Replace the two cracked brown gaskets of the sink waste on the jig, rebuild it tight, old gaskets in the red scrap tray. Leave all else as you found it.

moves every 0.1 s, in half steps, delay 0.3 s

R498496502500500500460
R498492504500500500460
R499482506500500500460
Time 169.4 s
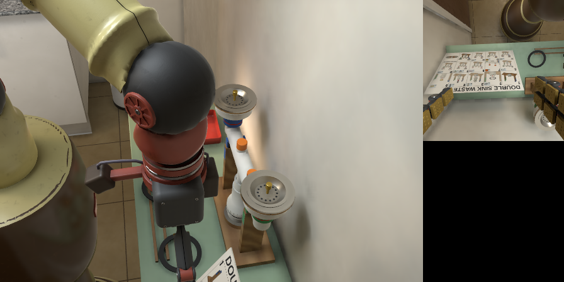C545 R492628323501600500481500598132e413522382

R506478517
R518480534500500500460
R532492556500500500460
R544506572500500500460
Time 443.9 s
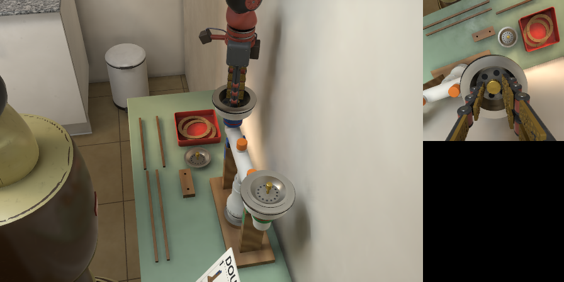C545 R519671459500600500501500600031e442538424

R498496498500386500500
R498496498500384500500
R498496498500384500500
R496496496502386500500
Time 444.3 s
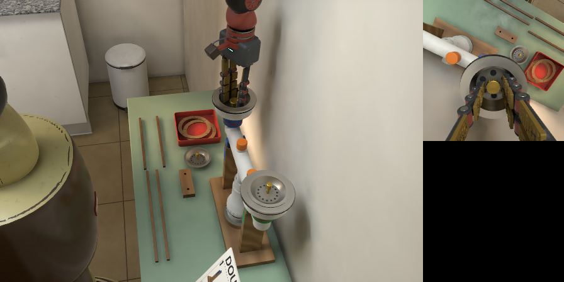C545 R519671459500600500428500569031e442538424

R496496496502386500500
R498496496500386500500
R498498498500384500500
R498498500500392500500
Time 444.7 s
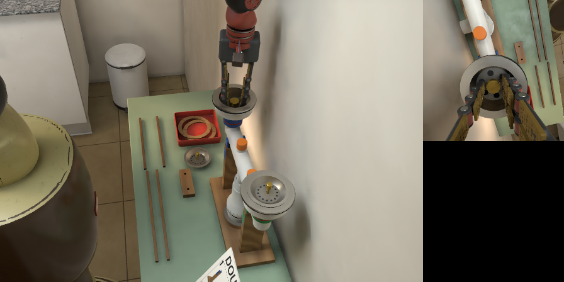C545 R518671459500600500400500495031e442538424

R498498498500430500500
R498496498500472500500
hold
R498496496500500500483
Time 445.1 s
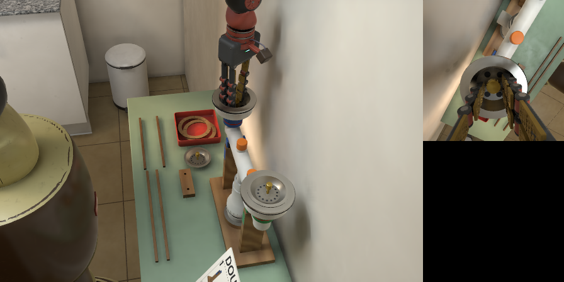C545 R519671459500600500432500426031e442538424

hold
hold
hold
R496496498
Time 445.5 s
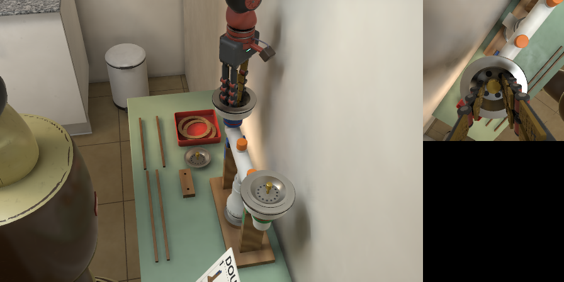C545 R519671459500600500437500423031e442538424

R496496498
hold
hold
R496496498502508500500
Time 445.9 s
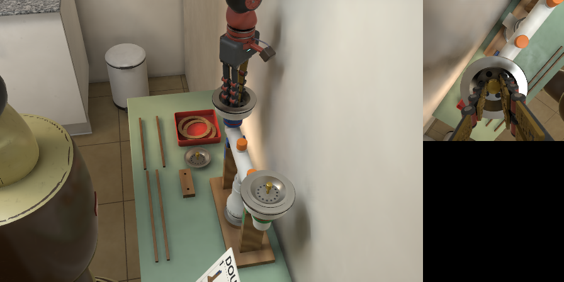C545 R519671459500600500436500423023e442538424

R496496498502546500500
R496496498500588500500
R496496498500610500500
R496496498500614500500
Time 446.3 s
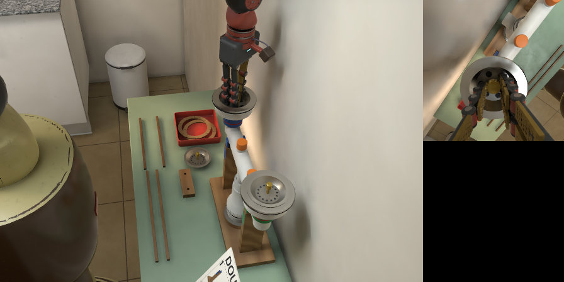C545 R519671459500600500433500426022e442538424

R496496498500616500500
R496496498500616500500
R496496498498616500500
R496496498498616500500
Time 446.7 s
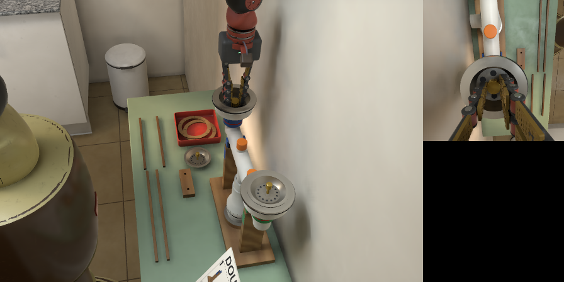C545 R519671459500600500400500493022e442538424

R496496498500616498500
R496496498500616498500
R498496498500616498500
R498496498500616500500
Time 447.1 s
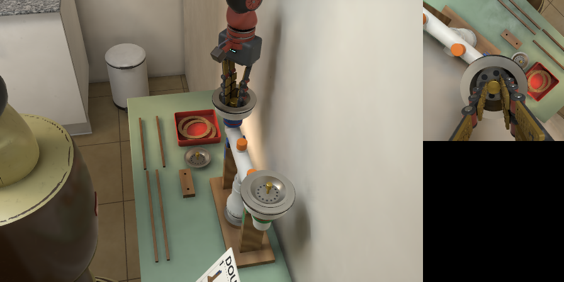C545 R519671459500600500420500560022e442538424

R498496498500616500500
R498496498498616500500
R498496498498616500500
R498496498498614500500
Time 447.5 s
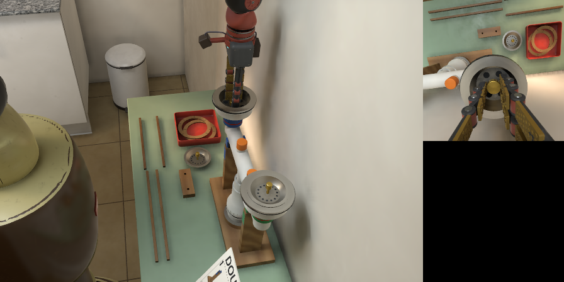C545 R519671459500600500500500600022e442538424

R498496498500614500500
R498496498500614500500
R498496498500616500500
R498496498498616498500
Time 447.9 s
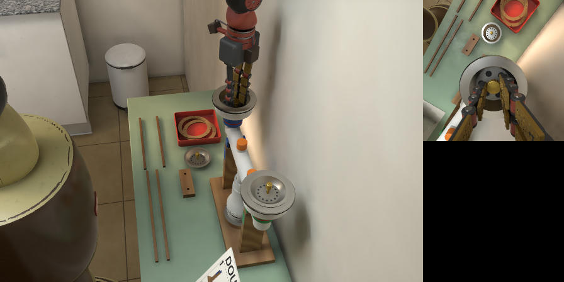C545 R519671459500600500573500568022e442538424

R498494498498616500500
R498494498500608500500
R498494498500570498500
hold
